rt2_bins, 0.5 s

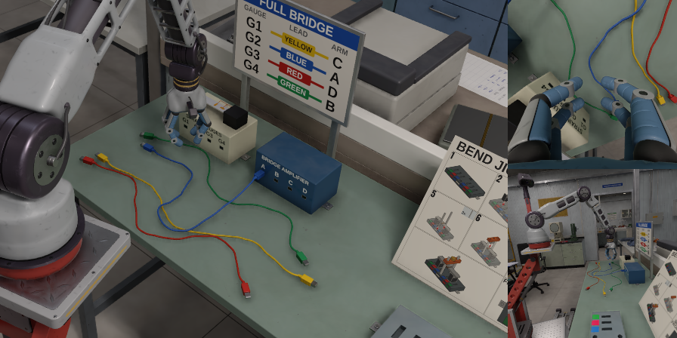R 715 44 110, 0 0 -100, -67 74 -1, 26, tips 19 -21 147, 18 21 146, -18 21 147, -18 -21 147. Base. Camera -463 -612 1141, 71 28 -64, 42 -91 6

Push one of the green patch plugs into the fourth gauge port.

0 144 184 127 129 128 201 201 128 128 128 128 128 128 128 128 128 128 128 128 128 128 128
